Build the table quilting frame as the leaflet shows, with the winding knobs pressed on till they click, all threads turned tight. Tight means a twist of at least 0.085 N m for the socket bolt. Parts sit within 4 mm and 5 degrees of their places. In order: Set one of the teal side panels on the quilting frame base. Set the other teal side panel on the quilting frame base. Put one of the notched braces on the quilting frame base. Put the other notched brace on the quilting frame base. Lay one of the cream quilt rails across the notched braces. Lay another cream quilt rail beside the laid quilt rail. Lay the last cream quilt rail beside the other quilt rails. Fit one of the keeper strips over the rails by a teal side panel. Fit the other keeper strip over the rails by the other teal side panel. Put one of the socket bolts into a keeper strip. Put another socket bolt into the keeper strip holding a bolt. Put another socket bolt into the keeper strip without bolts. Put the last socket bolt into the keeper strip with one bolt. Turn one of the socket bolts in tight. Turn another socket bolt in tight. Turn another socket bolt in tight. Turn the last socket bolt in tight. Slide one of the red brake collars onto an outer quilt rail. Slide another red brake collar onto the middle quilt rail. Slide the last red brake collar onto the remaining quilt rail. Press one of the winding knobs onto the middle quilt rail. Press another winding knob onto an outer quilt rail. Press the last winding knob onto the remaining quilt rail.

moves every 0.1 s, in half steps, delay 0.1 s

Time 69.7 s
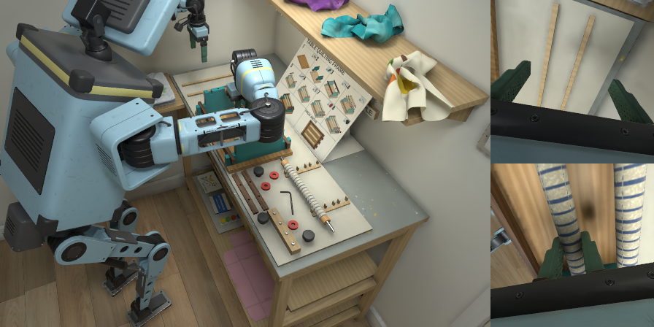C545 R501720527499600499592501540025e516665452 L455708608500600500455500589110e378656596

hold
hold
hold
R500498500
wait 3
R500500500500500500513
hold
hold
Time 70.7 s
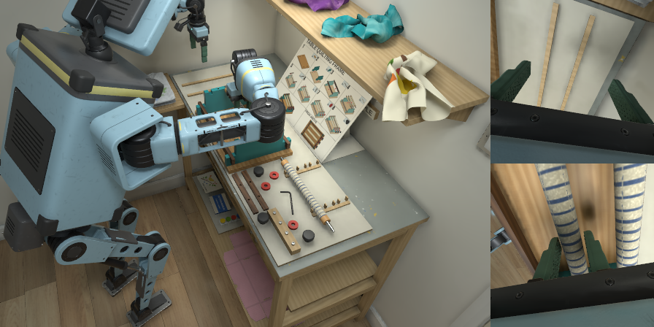C545 R501720527499600499592501540038e516665452 L455708608500600500455500589110e378656596

hold
R500500500
R500486500
R502466499
R512456484
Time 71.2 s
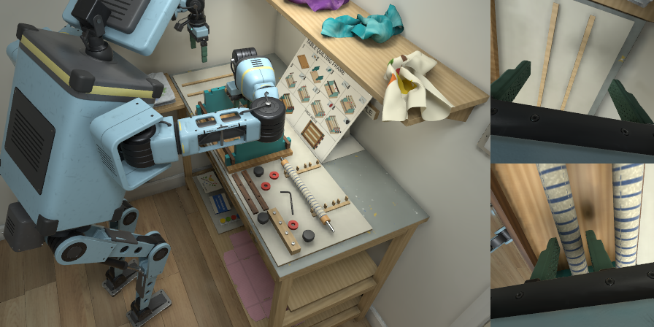C545 R501716527500600499592501540038e516663452 L455708608500600500455500589110e378656596

R525460465
R540472444
R550484428
R556492419
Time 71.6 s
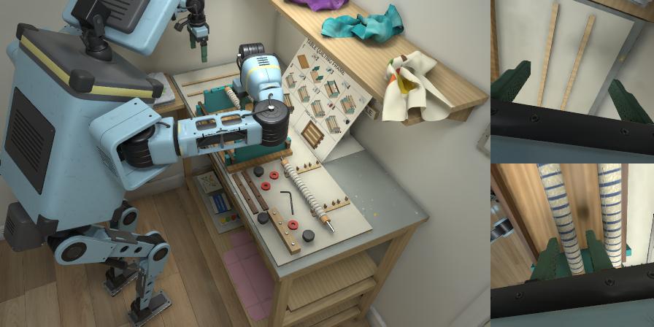C545 R509710515499600499592501540038e519661440 L455708608500600500455500589110e378656596

R556498419
R556500419
R556500419e497496417
R556504419
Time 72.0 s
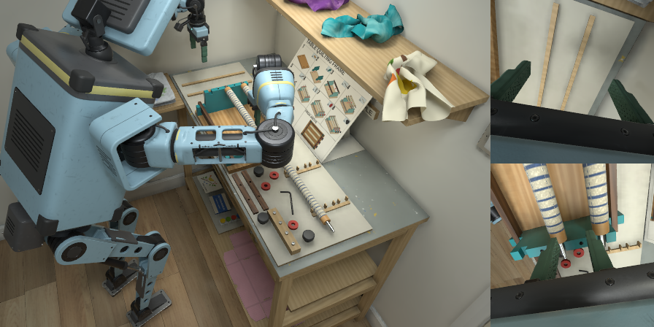C545 R522710497499600500592501540038e519662421 L455708608500600500455500589110e378656596

R556508419
R556520421
R553530424
R550544428
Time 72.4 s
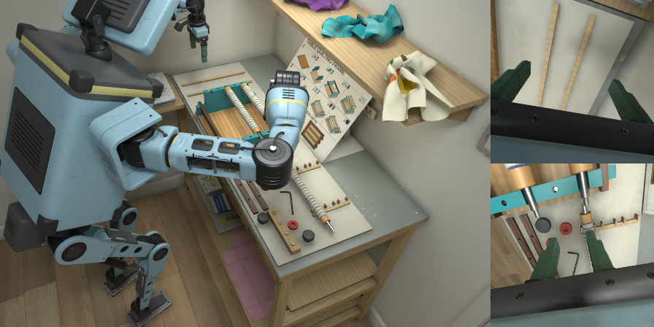C545 R534714480499600500592501540038e517664405 L455708608500600500455500589110e378656596

R549552431
R547554433
R547554433
R544554434
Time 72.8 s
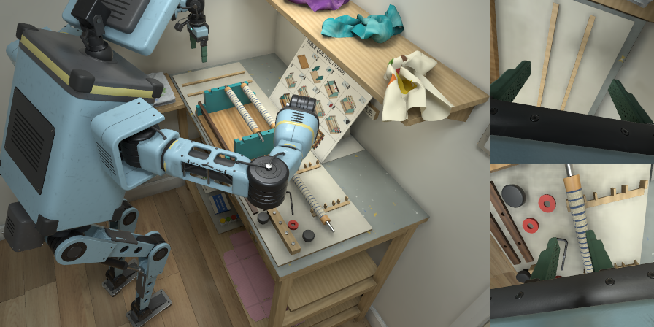C545 R544725465499600499592501540038e513668395 L455708608500600500455500589110e378656596

R544552436
R537544447
R527532463
R515516479
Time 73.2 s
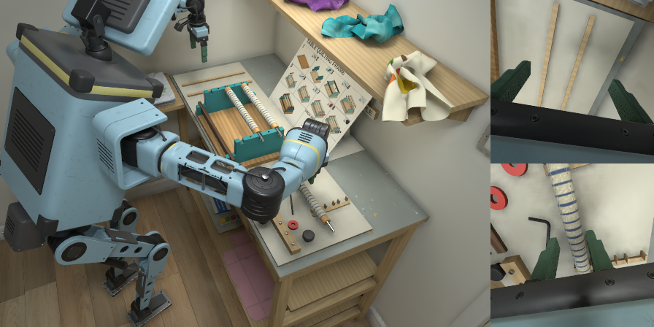C545 R552735453499600500592501540038e511670390 L455708608500600500455500589110e378656596

hold
R500500500
hold
Re500512498 Le502508500
R500512500
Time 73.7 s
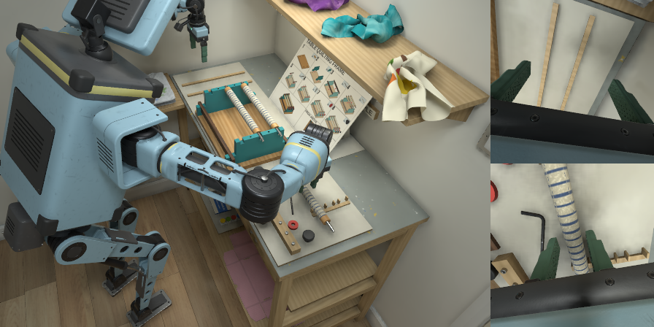C545 R553736452499600499592501540038e511671390 L455708608500600500455500589110e379657596

R500526500
R501530502
R500534500
R500522500
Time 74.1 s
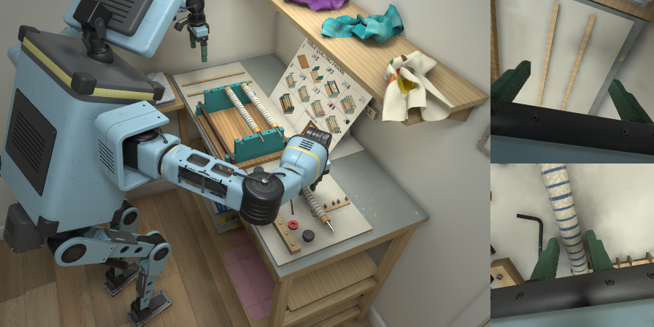C545 R553741453499600499592501540038e511673390 L454708608500600500455500589110e378657596

hold
hold
R500500500500500500462
hold
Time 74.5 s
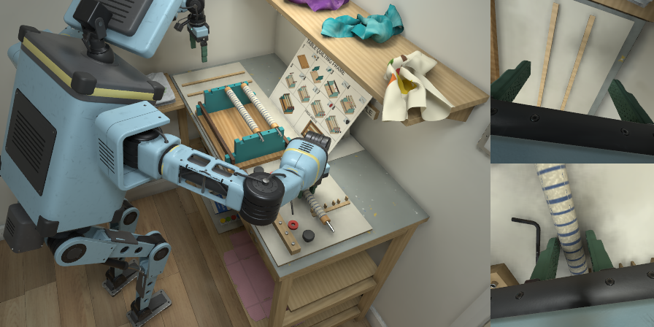C545 R553743453499600499592501540038e511673390 L454708608500600500455500589110e378657596

hold
hold
hold
R500482500
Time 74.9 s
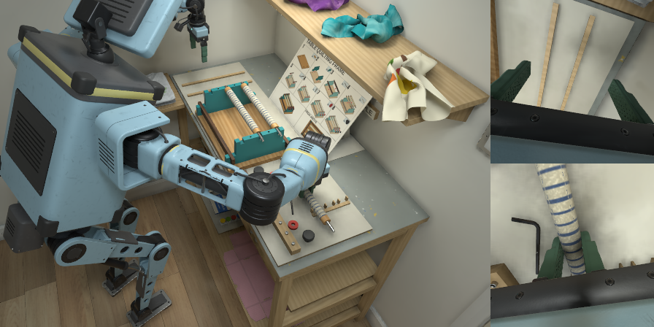C545 R553743452499600499592501540025e511673390 L455708608500600500455500589110e379657596

R500458500
R500428500
R500406500
R497400503
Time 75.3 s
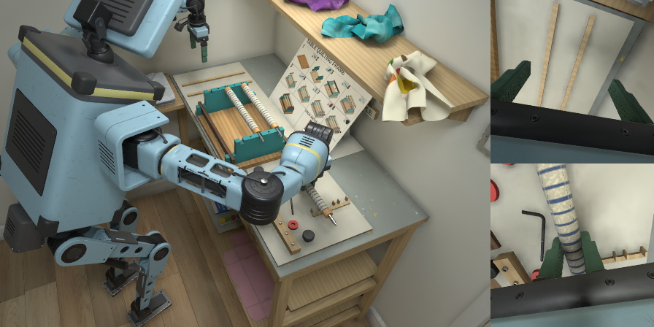C545 R553729452499600500592501540025e510671389 L455708608500600500455500589110e379657596

R492406508
R476424525
R454444547
R438464562e514486528
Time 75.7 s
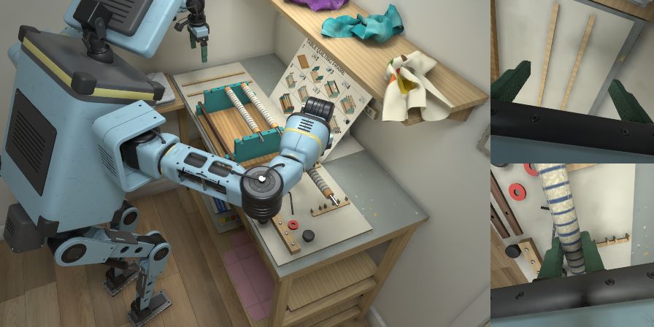C545 R548712458499600499592501540025e512668391 L455708608500600500455500589110e379657596

R430478570498500500500e515486532
R427486573
R427490573
R427494573
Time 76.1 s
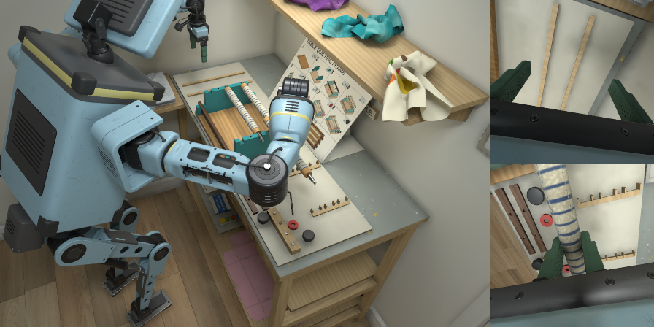C545 R532708474500600498592501540025e515666400 L455708608500600500455500589110e379657596

R425498573500498500500
R425498573
R425496573500500500500e514492571
R427498573e511488576
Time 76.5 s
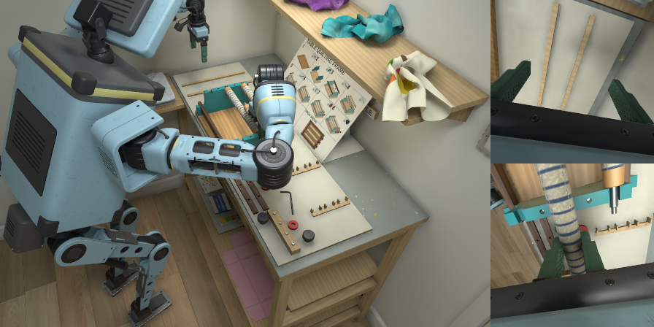C545 R516708490500600498592501540025e519665415 L455708608500600500455500589110e379657596

R427500573500500500500
R425502573498500500500
R427502573
R430508570
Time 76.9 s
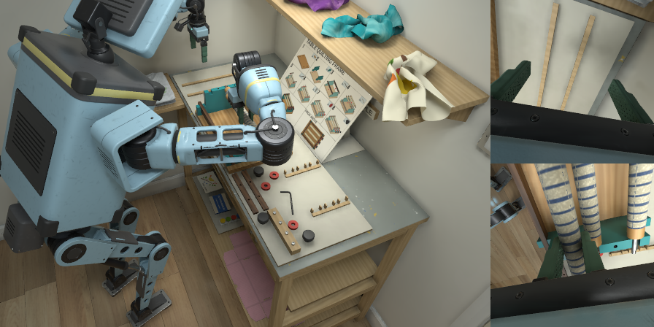C545 R500709506501600496592500540025e520664434 L455708608500600500455500589110e379657596

R431516566
R444518555e485500571
R460516540500498500500
R478508522
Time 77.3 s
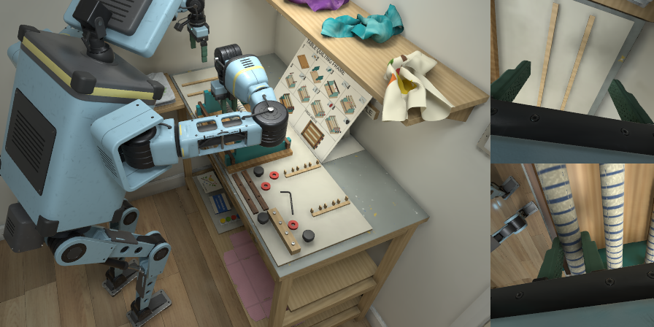C545 R487712518501600496592500540025e517664450 L455708608500600500455500589110e378656596

R492504506500500500500
hold
hold
hold
R500502500
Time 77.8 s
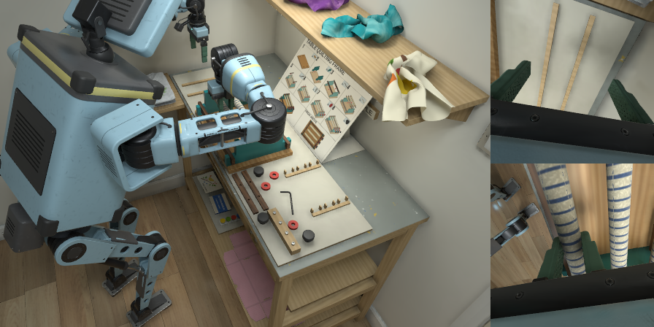C545 R486713519501600496592500540025e516665451 L455708608500600500455500589110e379657596

R500506500
R500508502
R500506502
R499504504
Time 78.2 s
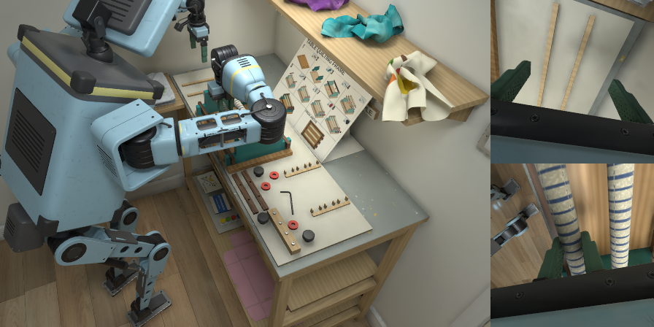C545 R486714519501600496592500540025e516666451 L455708608500600500455500589110e378657596

R496502507
R497502505502500500500
R497506503504500501500
R500506502504500501500
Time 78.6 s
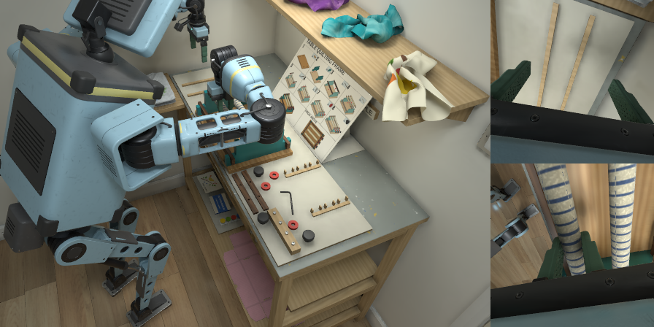C545 R486715520501600497592500540025e516666451 L455708608500600500455500589110e378657596

R500506500504500501500
R500508500
R500510500
R500510500
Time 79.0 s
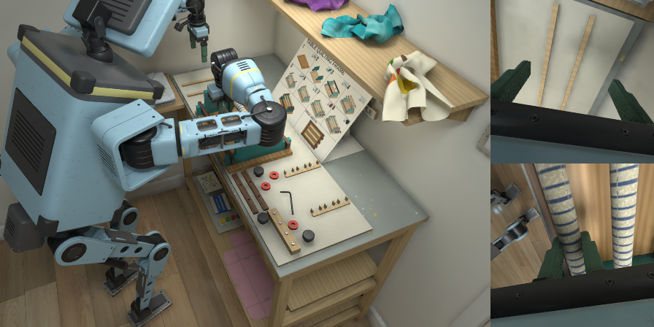C545 R486717520501600499592500540025e517668451 L455708608500600500455500589110e378657596

R500510498
R500510498
R500510498
R502506500
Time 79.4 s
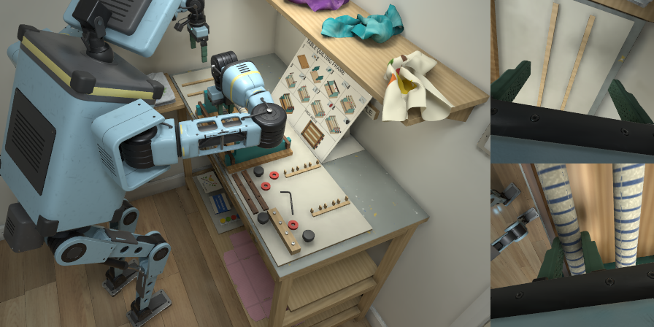C545 R486720520501600499592500540025e517669450 L455708608500600500455500589110e378657596

R502506500500500502500
hold
R502500500500500500500
hold
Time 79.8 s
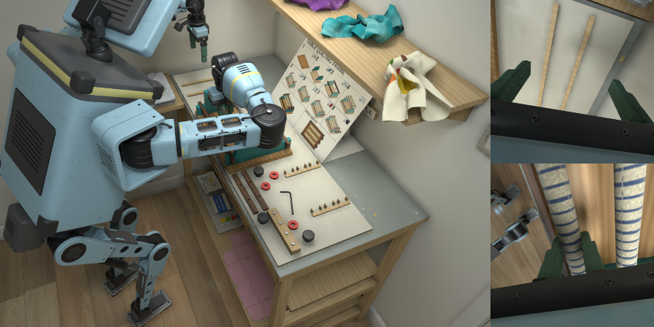C545 R486720520500600499592501540025e517669450 L454708608500600500455500589110e378657596

hold
hold
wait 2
R500500500500500500513
hold
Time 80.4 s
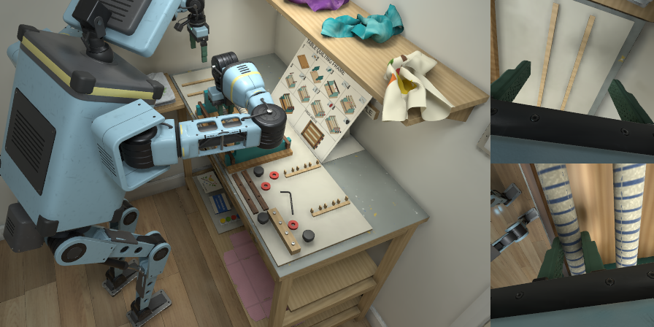C545 R486720520500600499592500540033e517669450 L454708608500600500455500589110e378657596

hold
hold
R500498500
R500480498
R501460494
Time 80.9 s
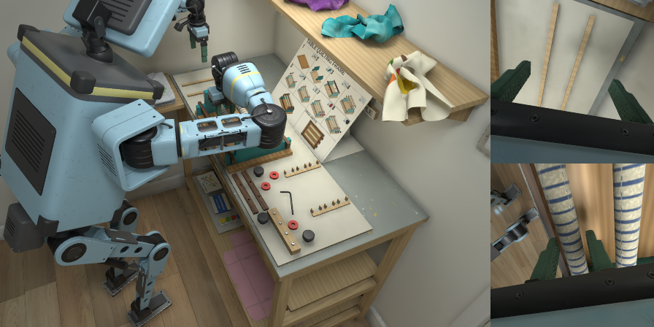C545 R486718520500600499592500540038e517668450 L455708608500600500455500589110e378657596

R509456478
R519464455
R529476431
R535486414
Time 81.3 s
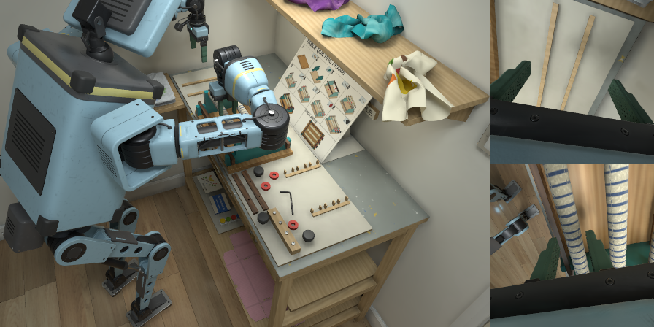C545 R490710511500600500592500540038e519665440 L454708608500600500455500589110e378657596

R538494408
R538498408500500500500
R538502408e493496391
R538502408e485498396
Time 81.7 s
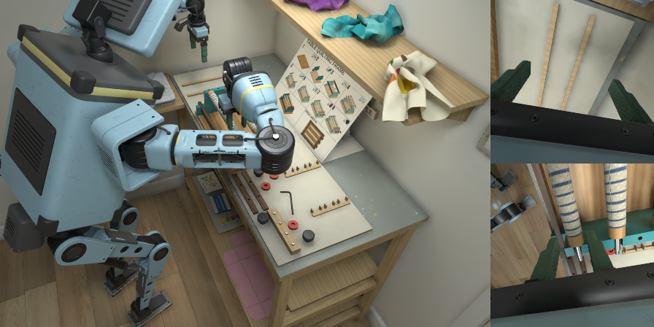C545 R498710490500600500592500540038e519665417 L455708608500600500455500589110e378656596

R538504410e479504398
R535512414e473508405
R532528425e470508417
R525546436
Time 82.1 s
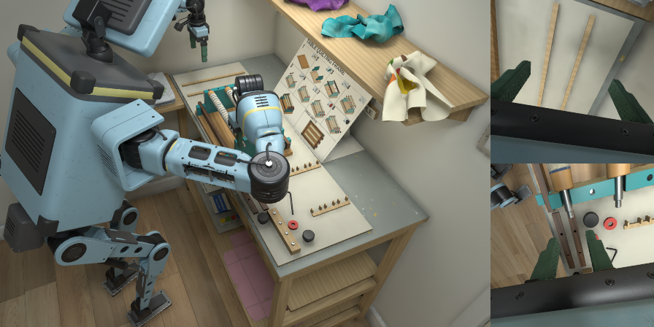C545 R506713472500600500592500540038e514667396 L454708608500600500455500589110e378657596

R524558440
R527566439
R527568439
R524566442
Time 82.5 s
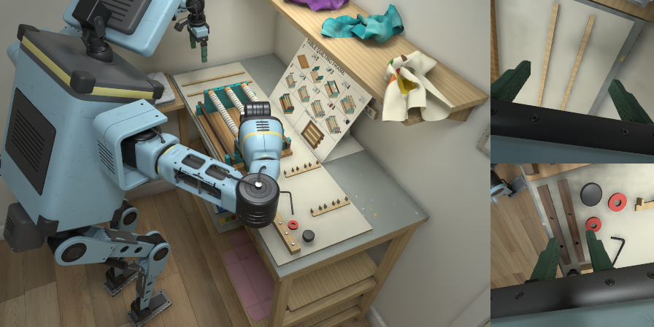C545 R512727458500600500592500540038e506669382 L455708608500600500455500589110e378657596

R519554453
R514536466
R506518483
R501506494
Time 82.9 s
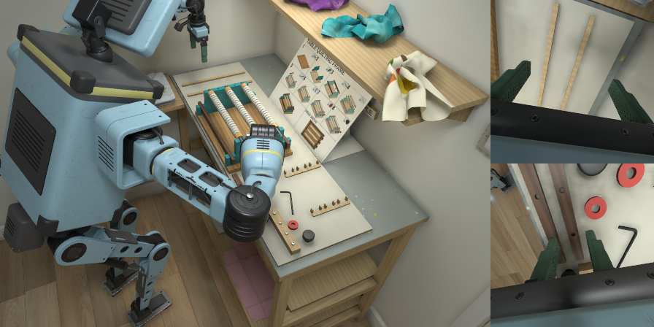C545 R515735451500600500592500540038e502669376 L455708608500600500455500589110e378657596

hold
hold
R500500500500500500488
hold
hold
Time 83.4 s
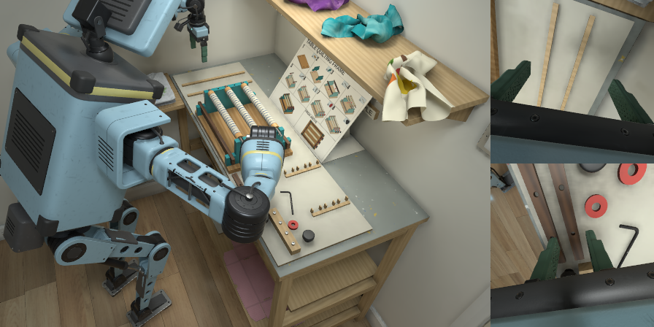C545 R515735451500600500592500540026e502669376 L455708608500600500455500589110e378657596

hold
R500502500
R500516502
R500534502
R501540502
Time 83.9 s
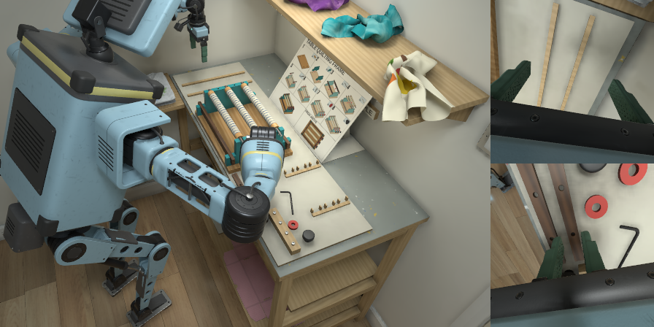C545 R515738451500600500592500540026e502670376 L454708608500600500455500589110e378657596

R500538500
R500522500
R500508500
R500500500
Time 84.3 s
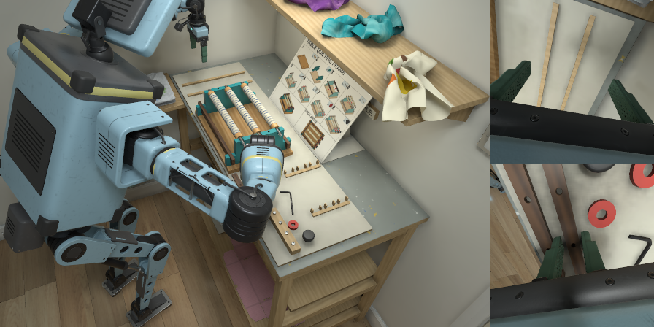C545 R515744451500600499592500540026e503671377 L455708608500600500455500589110e378657596

hold
R500500500500500500474
hold
hold
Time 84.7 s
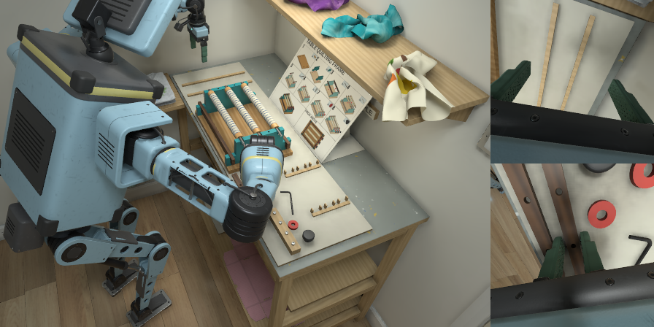C545 R515744451500600500592500540017e503671377 L455708608500600500455500589110e378657596

hold
R500496500
R500476500
R500452500
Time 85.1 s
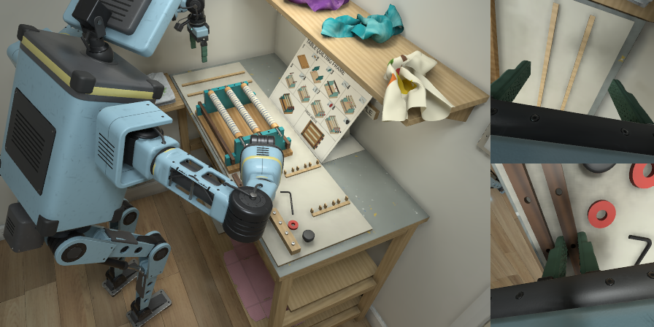C545 R515742451500600500592500540017e502671377 L455708608500600500455500589110e378657596

R500428500
R500410500
R500402500
R499404504
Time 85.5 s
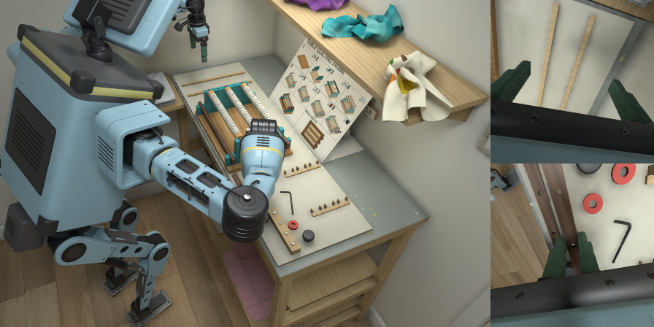C545 R515724451500600500592500540017e501668375 L454708608500600500455500589110e378657596

R496418526500490502500
R492438550500480502500
R486462575500470500500e549494573
R482482592500462500500e552490592
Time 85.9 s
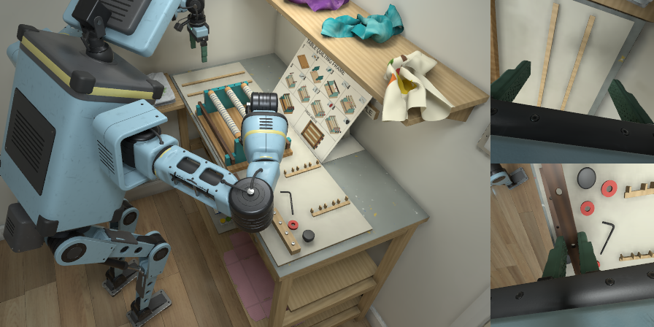C545 R513710461499600500585500552017e508667385 L455708608500600500455500589110e379656596

R481494600500460500500
R482500601500460500500
R482500601500458500500
R481500600500458500500
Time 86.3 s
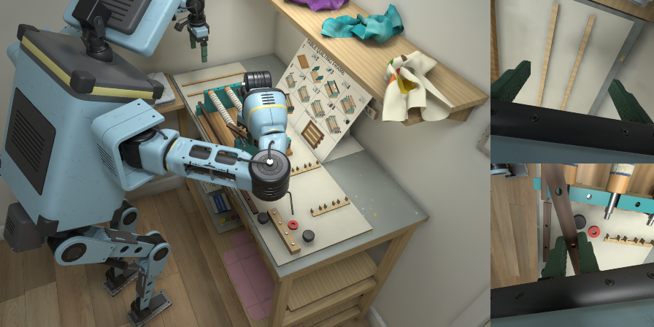C545 R509709483499600499565501576017e517666408 L455708608500600500455500589110e379656596

R481500600502460500500e517498603
R481500600502460500500e510494599
R482500601502458499500e502496603
R482500601502458499500e496494598
